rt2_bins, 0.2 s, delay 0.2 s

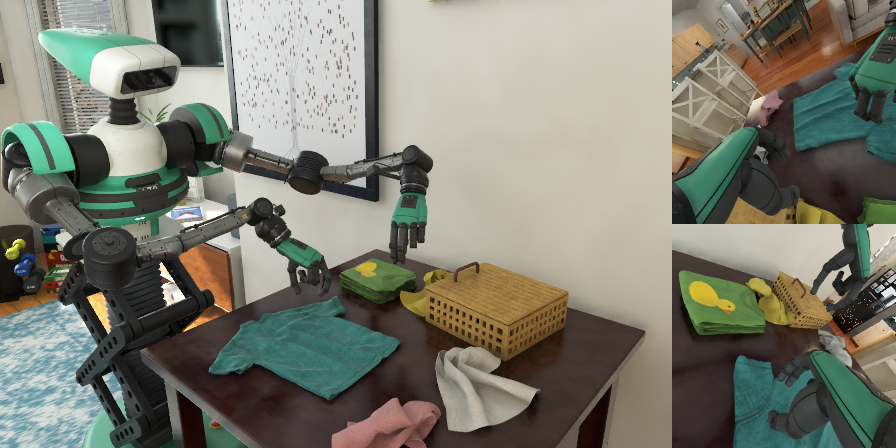R 456 195 811, 3 0 -100, 86 51 2, 42, tips 15 18 125, 24 75 125, 6 75 125, -10 40 66, -21 39 60. L 632 320 905, 0 -1 -100, -41 91 -1, 40, tips 15 -19 124, 24 -75 125, 6 -75 125, -10 -41 66, -21 -39 60. Camera 1264 -603 1352, -63 71 -32, 75 66 -3

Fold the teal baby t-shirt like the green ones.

0 134 140 124 129 128 106 142 128 128 128 128 128 128 128 128 128 128 128 128 128 128 128 128 129 128 128 128 128 147 128 128 128 128 128 128 128 128 128 128 128 128 128 128 128
